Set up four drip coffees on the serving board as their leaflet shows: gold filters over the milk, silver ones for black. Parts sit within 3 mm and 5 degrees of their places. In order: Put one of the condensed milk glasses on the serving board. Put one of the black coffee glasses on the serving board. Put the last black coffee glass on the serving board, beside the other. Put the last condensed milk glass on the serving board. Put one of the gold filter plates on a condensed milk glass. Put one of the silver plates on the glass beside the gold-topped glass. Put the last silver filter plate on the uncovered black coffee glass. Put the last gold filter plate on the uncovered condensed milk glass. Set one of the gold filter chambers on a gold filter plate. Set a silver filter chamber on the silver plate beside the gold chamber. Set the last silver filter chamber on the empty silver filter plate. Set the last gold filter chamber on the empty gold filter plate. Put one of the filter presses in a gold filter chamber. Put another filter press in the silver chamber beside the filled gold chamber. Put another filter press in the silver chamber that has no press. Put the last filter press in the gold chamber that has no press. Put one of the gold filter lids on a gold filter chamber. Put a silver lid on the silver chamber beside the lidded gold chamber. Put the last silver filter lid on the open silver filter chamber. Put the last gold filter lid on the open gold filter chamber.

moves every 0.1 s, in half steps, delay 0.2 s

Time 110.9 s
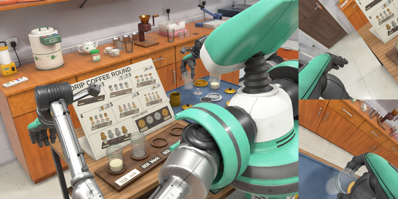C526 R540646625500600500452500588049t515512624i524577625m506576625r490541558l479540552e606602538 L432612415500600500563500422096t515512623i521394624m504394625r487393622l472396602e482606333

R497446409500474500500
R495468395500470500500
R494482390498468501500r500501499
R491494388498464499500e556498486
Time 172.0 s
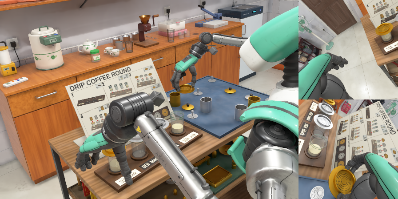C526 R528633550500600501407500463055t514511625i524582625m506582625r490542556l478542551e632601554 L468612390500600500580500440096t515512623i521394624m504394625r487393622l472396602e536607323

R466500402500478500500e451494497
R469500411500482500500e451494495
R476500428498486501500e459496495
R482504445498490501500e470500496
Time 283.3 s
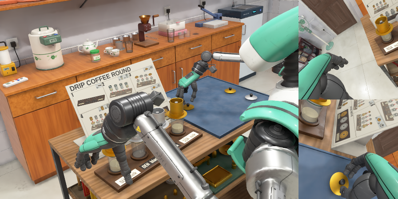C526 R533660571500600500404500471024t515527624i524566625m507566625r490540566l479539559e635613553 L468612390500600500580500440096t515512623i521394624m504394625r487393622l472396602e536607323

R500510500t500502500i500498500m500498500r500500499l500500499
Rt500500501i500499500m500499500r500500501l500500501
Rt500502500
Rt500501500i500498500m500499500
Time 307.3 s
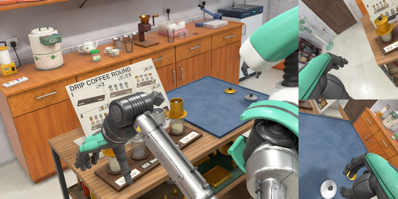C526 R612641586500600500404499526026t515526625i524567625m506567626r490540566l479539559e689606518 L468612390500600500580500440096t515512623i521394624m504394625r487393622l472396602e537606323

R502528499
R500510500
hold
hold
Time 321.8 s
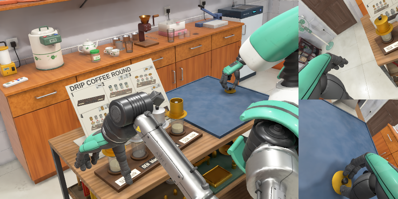C526 R592663610499600500401499487020t515529624i523564625m506565625r490540566l479539560e660606546 L468612390500600500580500440096t515512623i521394624m504394625r487393622l472396602e536607323

Rt500504500i500495500m500496500l500500501
Ri500495500m500496500
Ri500495500m500496500
Rt500499500i500500499m500496500
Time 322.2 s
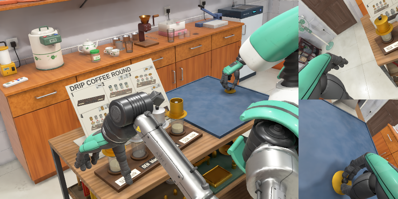C526 R592663610499600500401499487011t515533624i524559626m506561625r490540566l479539560e660606546 L468612390500600500580500440096t515512623i521394624m504394625r487393622l472396602e536607323

Rm500496500
Rm500496501
Ri500501500m500495500
Rt500503499m500500499
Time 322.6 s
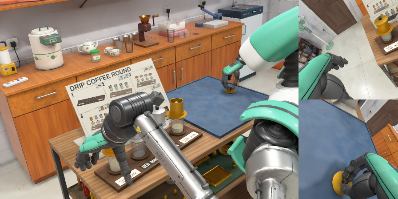C526 R592663610499600500401499487010t515532624i524558625m506556625r490540566l479539560e660606546 L468612390500600500580500440096t515512623i521394624m504394625r487393622l472396602e536607323

Rt500506499i499499500m500500499r500500498l500500498
Rm500500499r500500497l501500497
Ri500497499r500500497
Rr500500497l501501498
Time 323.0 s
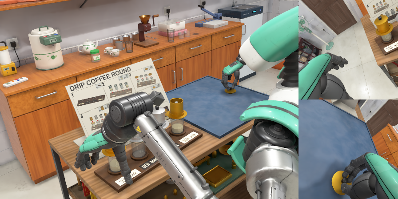C526 R592663610499600500401499487008t515534624i524559625m506555625r490540565l478539559e660606546 L468612390500600500580500440096t515512623i521394624m504394625r487393622l472396602e536607323

Rm500498499l500501498
R500494500r500501498
R499474498
R499446498
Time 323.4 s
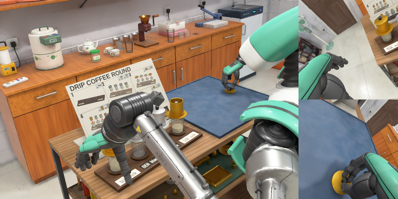C526 R592663610499600500401499487007t515535624i524558625m506555625r490540562l479540556e660606546 L468612390500600500580500440096t515512623i521394624m504394625r487393622l472396602e536607323

R497420497
R496404493
R492394486
R485390477
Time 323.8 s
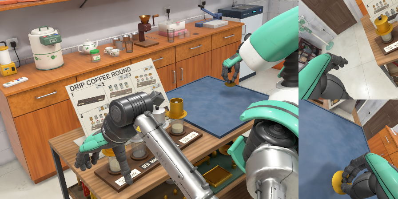C526 R592651609499600500401499487007t515534624i524558625m506554625r490541561l479540555e661605546 L468612390500600500580500440096t515512623i521394624m504394625r487393622l472396602e536607323

R476396465
R468404453
R457422437
R447440423
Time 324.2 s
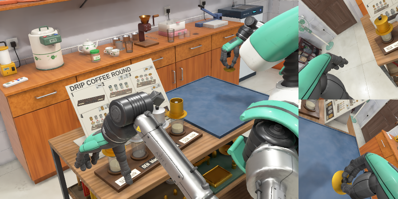C526 R588629604499600501401499487007t515534624i524558625m506554625r490541561l479540555e661603546 L468612390500600500580500440096t515512623i521394624m504394625r487393622l472396602e536607323

R440464413
R437482408
R436496406
R434498406
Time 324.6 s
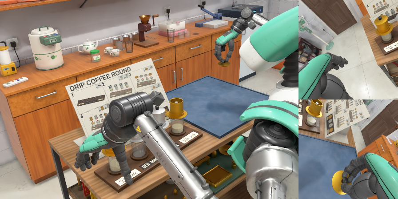C526 R577618587500600501401500487007t515534624i524558625m506554625r490541561l479540555e661601545 L468612390500600500580500440096t515512623i521394624m504394625r487393622l472396602e536607323

R434500406
R432500407
R430500407e468500517
R431500409e457498518
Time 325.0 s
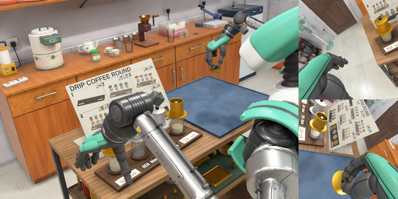C526 R563617567500600501401500487006t515535624i524558625m506554624r490541561l479540555e660602546 L468612390500600500580500440096t515512623i521394624m504394625r487393622l472396602e536607323

R429498410e450502520
R429500410e439504521
R428500412e429504520
R424498415e418500517
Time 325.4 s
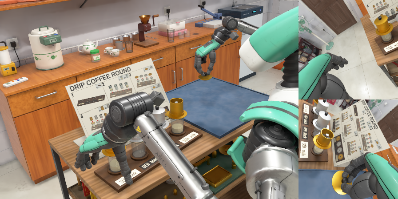C526 R548617548500600501401500487006t515535624i524558625m506554624r490541561l479540555e651602550 L468612390500600500580500440096t515512623i521394624m504394625r487393622l472396602e536607323

R422500416e410498513
R423500418500500500500t502503499i499497499m500499500e407496508
R425500426e407494501
R429500433e416494497
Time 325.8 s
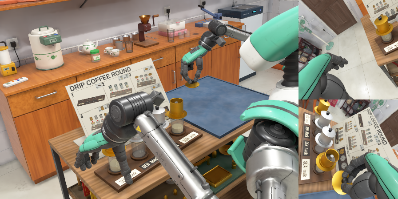C526 R532617531500600501401500487006t515535624i524558625m506554624r490541561l479540555e634602554 L468611390500600500580500440096t515512623i521394624m504394625r487393622l472396602e537606323

R442504448
R458506460
R478502479
hold
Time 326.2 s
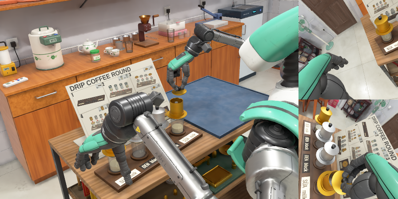C526 R518618518501600501401501487006t516534624i524558625m506554625r490541561l479540555e616601554 L468612390500600500580500440096t515512623i521394624m504394625r487393622l472396602e536607323

Rt500504499m500501500
R502500501
hold
R500500500
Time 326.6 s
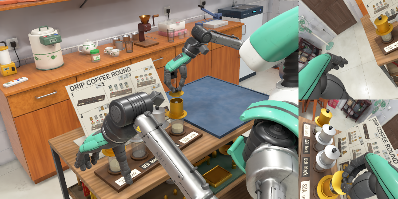C526 R517618516500600501401500487007t516534624i524558625m506554625r490541561l479540555e612601553 L468612390500600500580500440096t515512623i521394624m504394625r487393622l472396602e536607323

hold
R500500500
hold
R500500500
hold
R500500500
R500506500
R501516502
R501524504
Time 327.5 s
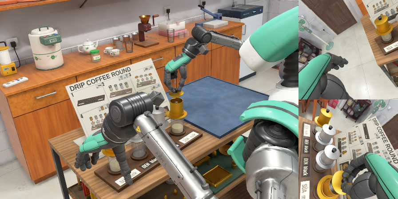C526 R517619516500600501401500487007t516535624i524558625m506555625r490541561l479540555e612601553 L468612390500600500580500440096t515512623i521394624m504394625r487393622l472396602e536607323

R501526502
R500522500
R500518500
R502514499
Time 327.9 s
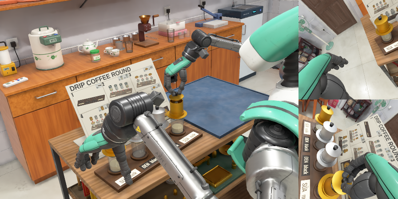C526 R517623516500600501401500487007t516535624i524558625m506555625r490541561l479540555e613603553 L468612390500600500580500440096t515512623i521394624m504394625r487393622l472396602e536607323

R502510499
R500506500
R500502500
Rt500501500i500499500
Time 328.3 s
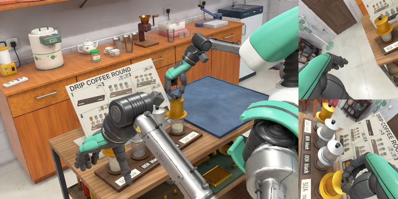C526 R517626516500600501401500487007t516535624i524558625m506555625r490541561l479540555e614605553 L468612390500600500580500440096t515512623i521394624m504394625r487393622l472396602e536607323

Rt500501500i500500501
Rt500499500i500501500m500501500
Rt500498500i500502499m500502500
Rt500497500i500502499m500503500
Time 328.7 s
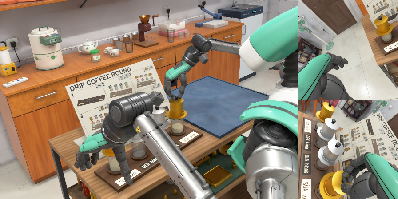C526 R517626516500600501401500487008t515534624i524559625m506555625r490541561l479540555e614605553 L468612390500600500580500440096t515512623i521394624m504394625r487393622l472396602e536607323

Rt500497500i500503500m500503500
Rm500507501r500500502l500500502
Rt500498500i500502501
Rr500500502
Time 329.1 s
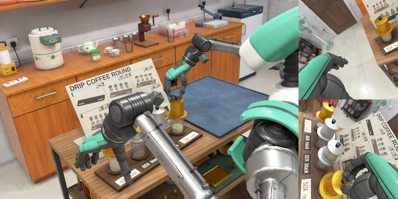C526 R517626516500600501401500487013t515531624i524561625m506558625r490541561l479540555e614605553 L468612390500600500580500440096t515512623i521394624m504394625r487393622l472396602e536607323

Ri500501500m500502500r500500502l500500502
hold
Rr500500502
Rr500499501l500499501
Rr500499501
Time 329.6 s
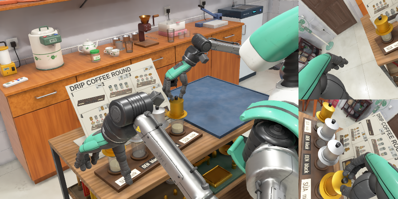C526 R517626516500600501401500487019t515530624i524564625m506564626r490541565l478540559e614605553 L468612390500600500580500440096t515512623i521394624m504394625r487393622l472396602e536607323

Rl501499501
R501488498
R502466499500498500500
R502442501500496500500
R504424505500492500500
R511412511500488500500t500494500i500506500m500505500e495462497
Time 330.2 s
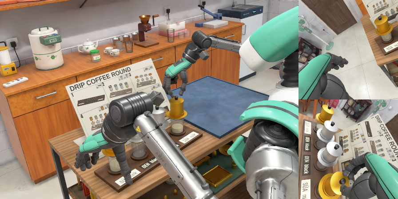C526 R517622516500600501401500486019t515529624i524564625m506564626r490540566l479539560e614604553 L468612390500600500580500440096t515512623i521394624m504394625r487393622l472396602e536607323

R525408524500486500500t500489500i500512500m500511500
R542424540500484500500t500484500i500516500m500515500
R560452558500480500500t500487500i500513500m500513500
R571476569500480500500
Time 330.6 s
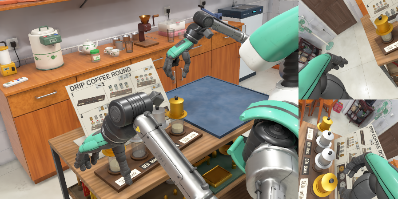C526 R520604520500600501403500477036t515522624i524573625m506572626r490540566l479539560e613597553 L468612390500600500580500440096t515512623i521394624m504394625r487393622l472396602e536606323

R575490574499480498500
R574496571499482498500
R568498564499486498500t500499500
R557500555500490500500
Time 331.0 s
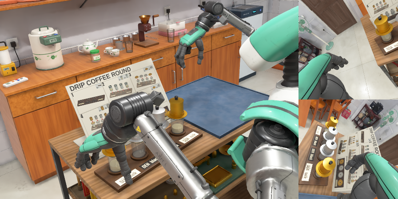C526 R535599534500600501407500464056t515511624i524583625m506582626r490540566l479539560e624598554 L468612390500600500580500440096t515512623i521394624m504394625r487393622l472396602e537606323

R546500545500492500500
R531500531
R515498515
hold
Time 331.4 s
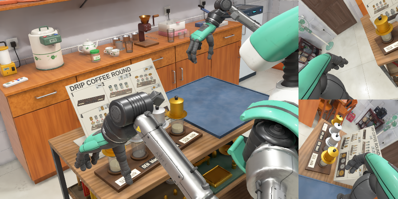C526 R546599545499600500410499457057t515511624i524583625m506583626r490540566l479539560e634600554 L468612390500600500580500440096t515512623i521394624m504394625r487393622l472396602e537606323

hold
hold
hold
hold
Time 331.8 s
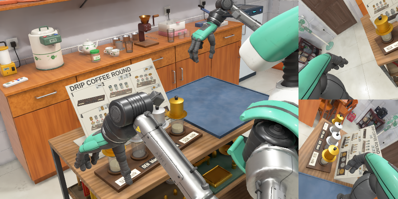C526 R547599546499600500410500457057t515511624i524583625m506583626r490540566l479539560e636600554 L468612390500600500580500440096t515512623i521394624m504394625r487393622l472396602e537606323

hold
hold
hold
hold
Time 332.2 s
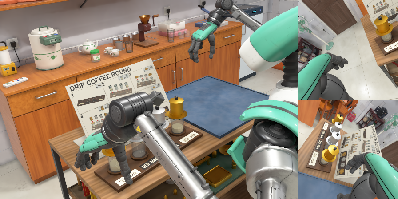C526 R547599546499600500410500457057t515511624i524583625m506583626r490540566l479539560e635600554 L468612390500600500580500440096t515512623i521394624m504394625r487393622l472396602e536606323

hold
hold
hold
hold
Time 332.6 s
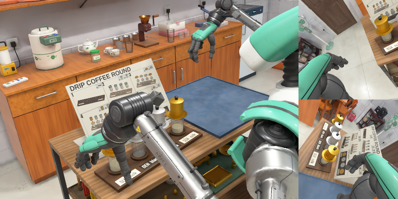C526 R547599546499600500410500457057t515511624i524583625m506583626r490540566l479539560e635600554 L468612390500600500580500440096t515512623i521394624m504394625r487393622l472396602e536606323

done
